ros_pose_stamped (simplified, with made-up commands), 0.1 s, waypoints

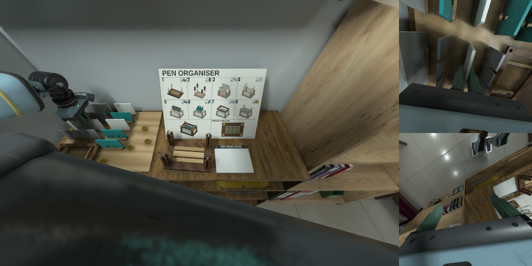R 290 -321 359, 0 0 -100, 0 100 0, 110. L 409 618 62, -1 0 -100, -96 -26 1, 11. Base. Head 15 53. Camera 141 19 542, 58 15 -80, 26 -97 0
right_pose: {position: {x: 0.2896, y: -0.3206, z: 0.3593}, orientation: {x: 0.000, y: 1.000, z: 0.000, w: 0.000}}
right_gripper: {position: 0.1100}
left_pose: {position: {x: 0.4085, y: 0.6180, z: 0.0621}, orientation: {x: 0.795, y: -0.607, z: -0.005, w: 0.004}}
left_gripper: {position: 0.0107}
base: {forward: 0.0000, left: 0.0000, turn_left: 0.000}
head: {pan: 0.259, tilt: 0.931}

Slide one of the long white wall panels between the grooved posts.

right_pose: {position: {x: 0.2897, y: -0.3205, z: 0.3593}, orientation: {x: 0.000, y: 1.000, z: 0.000, w: 0.000}}
left_pose: {position: {x: 0.4086, y: 0.6180, z: 0.0631}, orientation: {x: 0.795, y: -0.607, z: -0.005, w: 0.004}}
left_gripper: {position: 0.0000}
base: {forward: 0.0003, left: 0.0012, turn_left: 0.001}
head: {pan: 0.250, tilt: 0.931}
